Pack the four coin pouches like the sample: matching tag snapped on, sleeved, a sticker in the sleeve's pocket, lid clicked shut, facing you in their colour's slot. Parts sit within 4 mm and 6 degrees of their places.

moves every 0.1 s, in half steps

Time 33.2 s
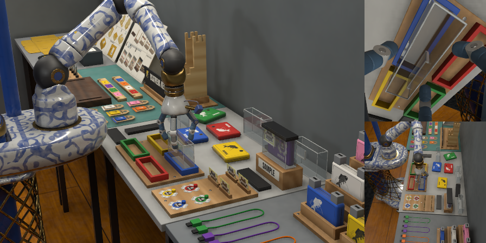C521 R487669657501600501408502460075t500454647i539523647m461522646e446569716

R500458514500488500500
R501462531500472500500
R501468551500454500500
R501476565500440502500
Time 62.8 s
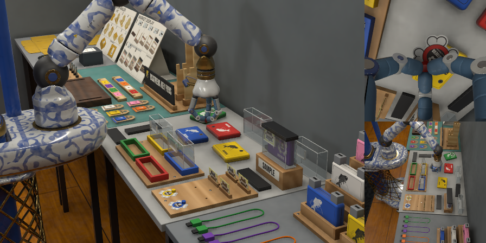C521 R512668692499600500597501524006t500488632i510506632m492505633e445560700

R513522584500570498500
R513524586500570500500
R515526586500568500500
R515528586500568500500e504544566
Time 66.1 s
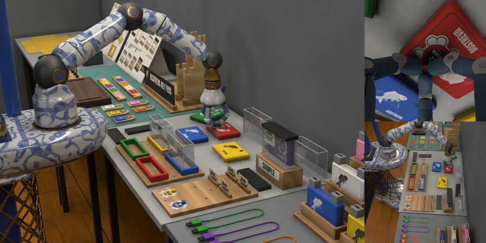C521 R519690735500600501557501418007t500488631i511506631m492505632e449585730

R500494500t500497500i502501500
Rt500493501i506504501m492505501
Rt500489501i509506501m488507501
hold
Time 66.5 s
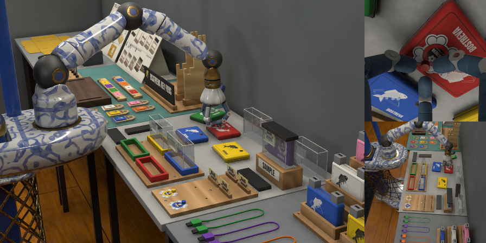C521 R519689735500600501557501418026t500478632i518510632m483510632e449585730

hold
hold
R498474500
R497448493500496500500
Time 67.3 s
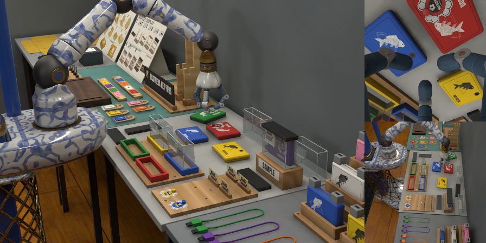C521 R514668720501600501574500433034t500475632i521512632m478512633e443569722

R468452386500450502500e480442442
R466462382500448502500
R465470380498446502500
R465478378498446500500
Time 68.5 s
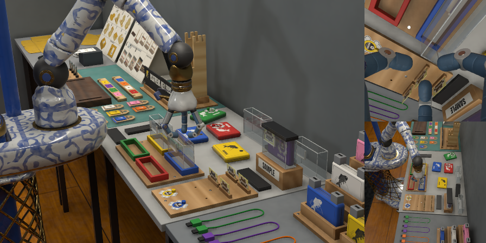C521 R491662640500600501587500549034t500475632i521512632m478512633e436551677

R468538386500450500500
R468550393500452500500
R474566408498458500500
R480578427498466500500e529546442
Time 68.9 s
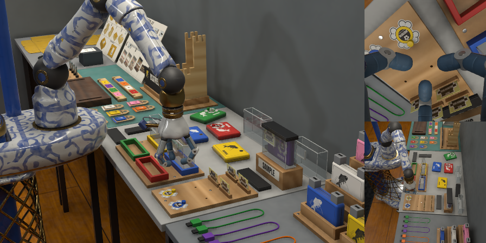C521 R485675617499600501566500575034t500475632i521512632m478512633e440558661

R487570457498480500500e525540460
R493554482498492500500e518528477
R499528496e510514492
Re504504501
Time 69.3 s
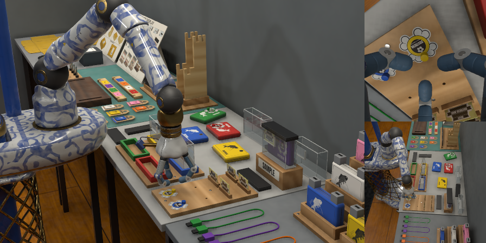C521 R484685613499600500561500579034t500475632i521512632m478512633e445564654

R500500500
hold
R500502500500498500500t500504501i498499501m503499500
R500508500t500506501i496498501m504497500
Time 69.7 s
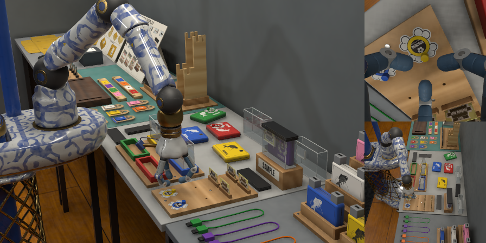C521 R484685613499600500560500580031t500477633i520512633m480512633e445565654

R500514500i496497500m504497500
R500520498500500498500t500504500i495497500m504497500
R500522498t500503500i495497500m505498500
R498520500t500503500i495497500m505498500
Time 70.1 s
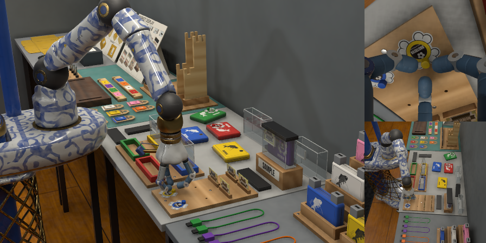C521 R484690612500600500560500580019t500482633i515508633m485509633e446567652

R500516500t500504500i495497500m505498500
R500510500t500504500i495497500m505497500
R500506500t500505500i495497500m504497500
Rt500505500i495497500m505497500
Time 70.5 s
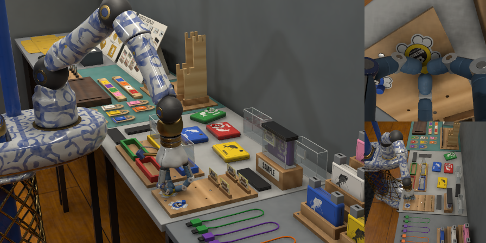C521 R484692612500600500560500580008t500488633i510505633m489506633e447568652

R500502500t500505500i499500500m500500499
R500504500t500501499i497499498m502499498
Rt500503497i494497495m506497496
hold
R500506500
hold
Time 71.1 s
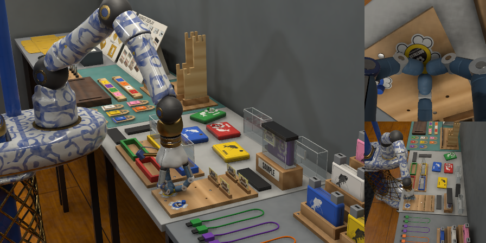C521 R484692612500600500560500580006t500489632i509505633m490506632e447568652

hold
R502478502
R503448505
R513414517
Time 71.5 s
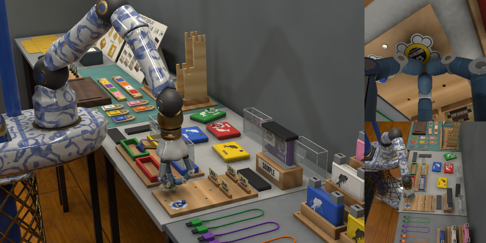C521 R485684613500600500560500580006t500489633i509505633m490505633e445565653

R527394531t500504497i493497496m507497495
R545400553
R561416570500502502500t500505496i492496494m508496494
R574438584500504502500
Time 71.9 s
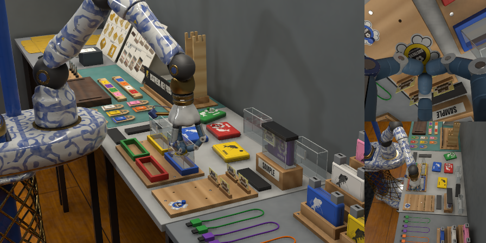C521 R496664626500600499561500579006t500489632i509505633m490505633e440556664

R583460594500504500500t500506496i490495493m510495493e521506555
R584482598e532518550
R584498600502502500500
R586512599502504500500
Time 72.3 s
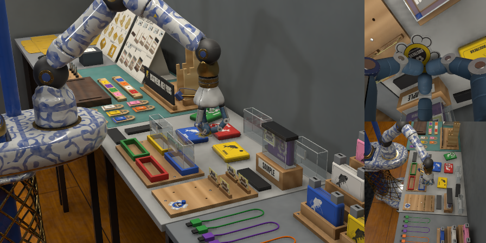C521 R514660648499600500563500578006t500489633i509505633m490505633e447560676

R584524596500504498500
R582536596500504498500
R577546591
R571564582500502498500
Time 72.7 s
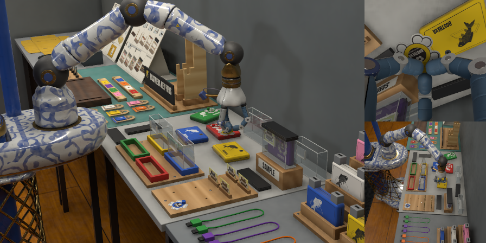C521 R530668667499600500565501576006t500489633i509505633m490505633e458573684

R559574569
R539568546
R519554520
R507530505
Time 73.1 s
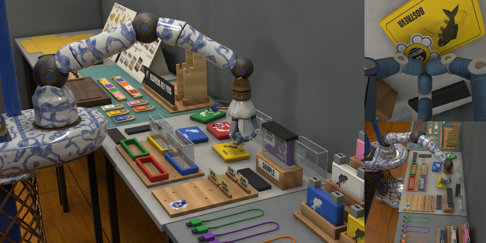C521 R539682678500600500565501576006t500489633i509505633m490505633e465587688

R502510500500502498500
hold
hold
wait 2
R498506498500502500500
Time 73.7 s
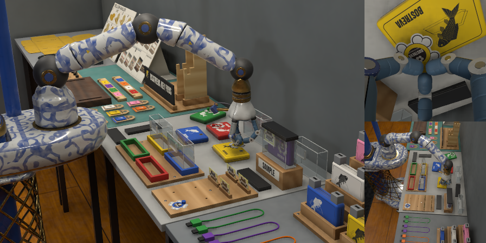C521 R540683678500600500566500575006t500489633i509505633m490505633e465588688

R498514498
R498518498
R500520500
R500516500
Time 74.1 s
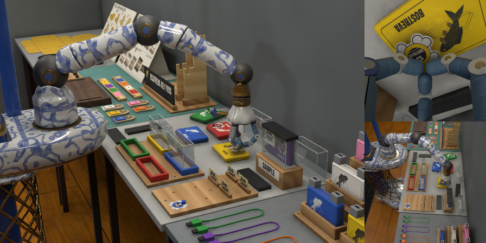C521 R539687678500600500567500575006t500489633i509505633m490505633e466590688

R500514500
R500514500
R500514500
R500518500
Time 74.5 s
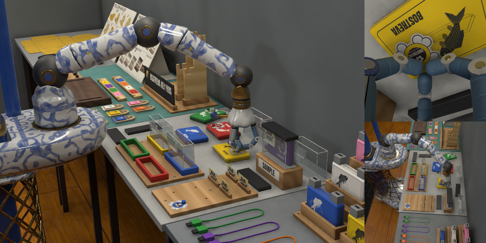C521 R540689678501600500567500575006t500488632i509504633m490505633e467591688

R500524500
R498526500
hold
R500524500502502502500
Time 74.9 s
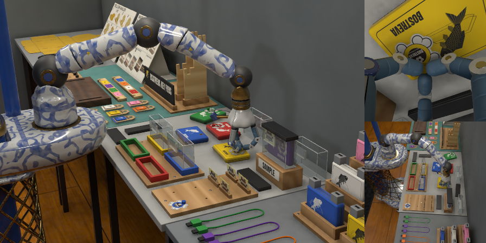C521 R540689678501600500567499575006t500488631i509505631m490505632e467591688

hold
hold
R498512500t500505498i492496496m508496496
R498502500t500502499i497499499m503499499
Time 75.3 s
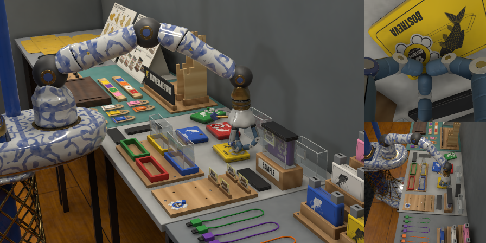C521 R540689678501600500567499574006t500488632i509505632m490505632e467591687

R498498500t500499500i501500500m499500500
R500496500t500498500i501501500m499501500
R500496500t500497500i502501500m498501500
Rt500494500i506504500m495503500
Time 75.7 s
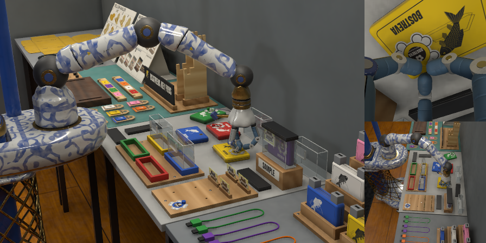C521 R540689678500600500567499574008t500487632i510505632m489506632e467591687

Rt500489500i511507500m490506500
Rt500491501i510506501m491506501
Rt500494501
Ri503502501
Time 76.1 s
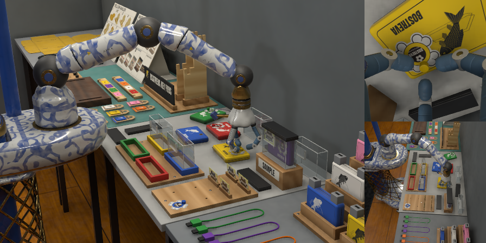C521 R539689678500600500567499574030t500477632i519511632m480511632e467591687

hold
R498486500i501501500
R496464497
R488448477e484462499
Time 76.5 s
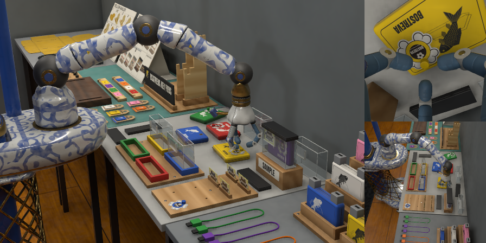C521 R539687678500600500567499574033t500475633i521512633m479512633e466588687

R469440446500502500500
R453448422500504500500
R442462402500506502500
R439476396500506502500
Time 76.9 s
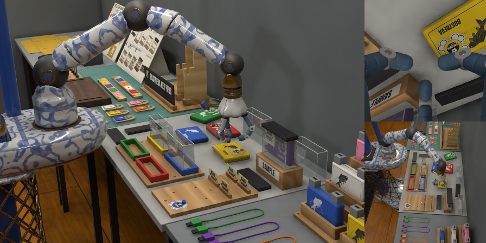C521 R530674661501600500569499572034t500475633i522513633m479512633e459575681

R438486393500506502500
R436494393500506500500
R436500393500508500500
R437504395500508502500
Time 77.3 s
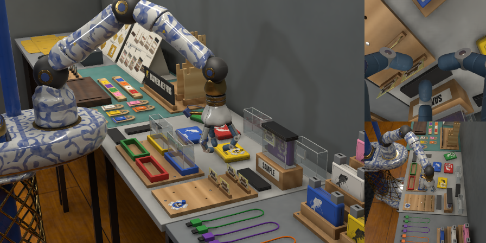C521 R516673637501600501573499568034t500475633i522513633m479512633e453568670

R438508393500506502500
R438512393500506502500
R437518395500506500500
R441526400498506500500e491516450
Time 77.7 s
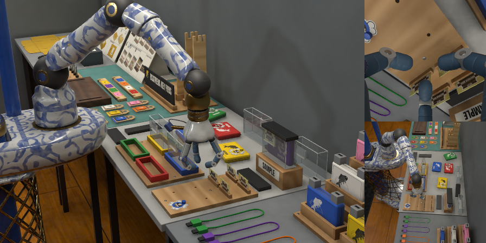C521 R503675616500600501576499565034t500475633i522513633m479512633e449568657

R442532402498506502500e495524450
R455536423500504502500e496526453
R470538450e500524465
R486528477498502500500
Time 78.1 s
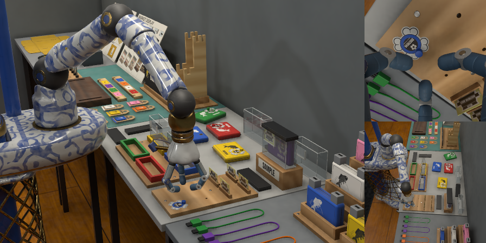C521 R492682597500600501578500562034t500475633i522513633m479512633e449574647

R495512493
hold
hold
hold
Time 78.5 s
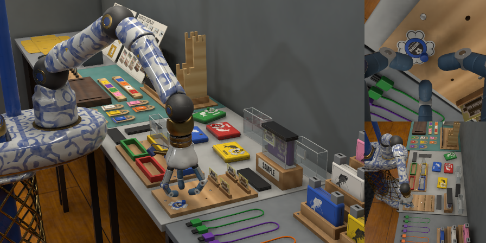C521 R491685595500600500579500562034t500475633i522513633m479512633e449575646

R500508500t500506500i496497500m504497500
R500516498
R501520496i496497500m504497500
R500520498t500503500i495498500m505497500
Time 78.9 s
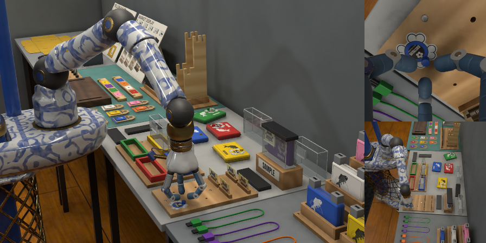C521 R491689595500600500579500562023t500481633i518510633m483510633e450577645

R500518500t500503500i495498500m505498500
R502516500t500503500i495498500m505498500
R502512500t500504500i495497500m505497500
R500506502t500504500i496497500m504497500
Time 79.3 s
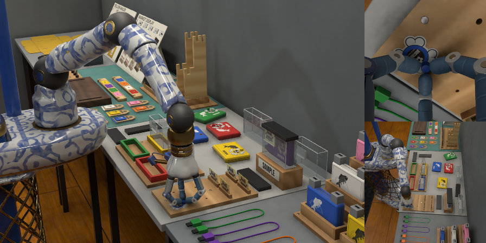C521 R491692595500600500579500562012t500485633i512507633m489507633e451579644

R500502502t500504500i495497500m505497500
R500502500t500505500i495497500m505497500
Rt500505500i499500500m500500499
R500504500t500501499i497499498m503499498
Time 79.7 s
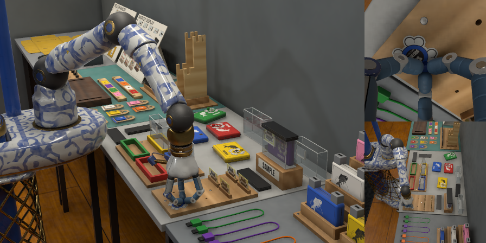C521 R491692595500600500579500562007t500489634i510506634m490506634e450579644

R500506500t500503497i494497495m506497495
R500506500t500502497
hold
Rm506497497
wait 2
R500478500
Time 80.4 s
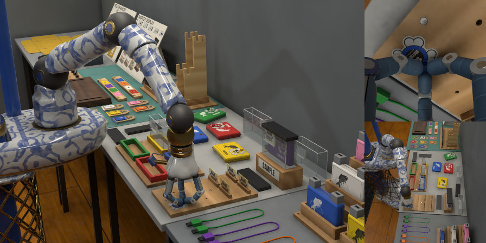C521 R491692595500600500579500562006t500488632i510505633m491505632e451579644

R501448506
R503418527
R505402552t500504498i493497496m507497495
R510408579500502500500
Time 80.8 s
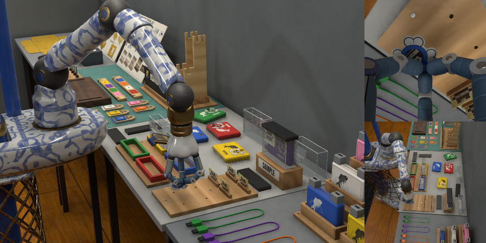C521 R492676601500600500578500562006t500488632i510505633m491505633e446568651

R513424600t500505497i492496495m508496494
R514444614502502502500i491495494m509495494
R517460623502504502500t500506496i491495493m510495493
R516472627
